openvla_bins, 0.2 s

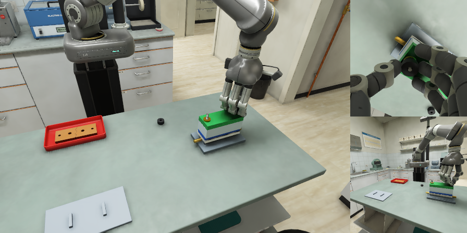R 209 -36 740, -2 80 60, -57 49 -66, 23, tips 0 -22 176, 30 17 177, 0 24 178, -30 17 177. Base. Camera 545, 2 -80 -60

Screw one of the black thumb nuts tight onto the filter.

129 128 128 127 196 179 13 128 128 128 128 128 128 128 128 128 128 129 128 128 128 128
